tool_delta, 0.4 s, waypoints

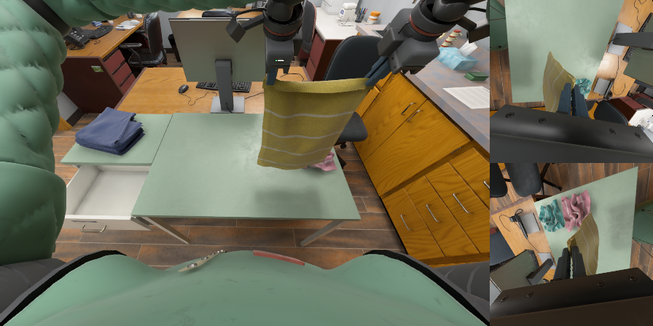R 321 215 413, 1 93 36, -1 36 -93, 6. L 66 216 419, 1 93 36, 2 -36 93, 4. Base. Head 0 54. Camera 1511, 0 82 58, 100 0 0

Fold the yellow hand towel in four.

R440477488504500500502 L562522488495500500498 B500500500
